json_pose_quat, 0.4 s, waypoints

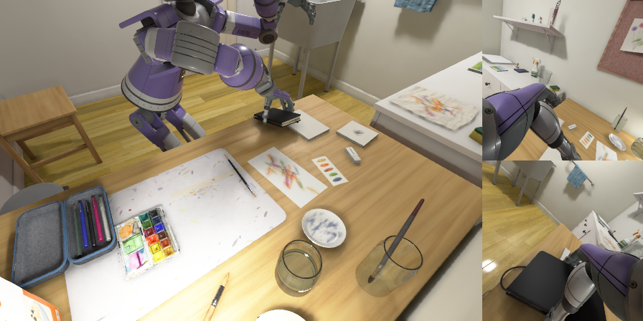R 471 -59 40, 13 -5 -99, 59 81 3, 96, tips 16 -12 122, 21 104 125, 4 97 125, -12 99 122. L 471 55 357, 23 -76 -60, -97 -20 -11, 96, tips 15 12 123, 21 -106 124, 4 -106 125, -13 -107 122. Camera 568 -863 567, -21 68 -70, 95 30 1
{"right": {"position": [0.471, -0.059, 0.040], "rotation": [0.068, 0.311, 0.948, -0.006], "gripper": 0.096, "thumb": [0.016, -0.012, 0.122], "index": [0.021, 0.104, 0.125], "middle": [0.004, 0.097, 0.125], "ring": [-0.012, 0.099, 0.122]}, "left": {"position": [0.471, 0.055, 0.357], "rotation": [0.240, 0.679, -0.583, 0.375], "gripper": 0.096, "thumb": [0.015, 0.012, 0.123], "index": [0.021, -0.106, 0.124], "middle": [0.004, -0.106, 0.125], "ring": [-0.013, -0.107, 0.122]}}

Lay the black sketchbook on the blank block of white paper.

{"right": {"position": [0.474, -0.055, 0.041], "rotation": [0.069, 0.312, 0.948, -0.005], "gripper": 0.083, "thumb": [0.015, -0.006, 0.123], "index": [0.021, 0.097, 0.127], "middle": [0.005, 0.092, 0.125], "ring": [-0.012, 0.097, 0.122]}, "left": {"position": [0.470, 0.055, 0.357]}}
